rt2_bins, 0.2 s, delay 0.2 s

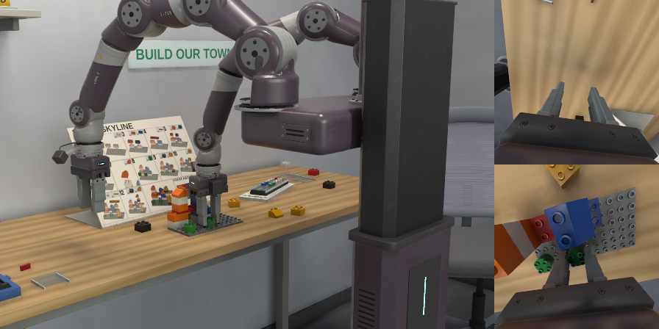R 416 49 809, 1 0 -100, -11 -99 0, 30. L 483 357 894, 1 0 -100, 100 6 1, 47. Base. Camera -775 1046 1261, 71 -68 -19, -69 -72 -1

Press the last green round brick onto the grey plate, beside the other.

0 128 128 125 128 128 128 200 128 128 128 128 128 128 128 128 128 128
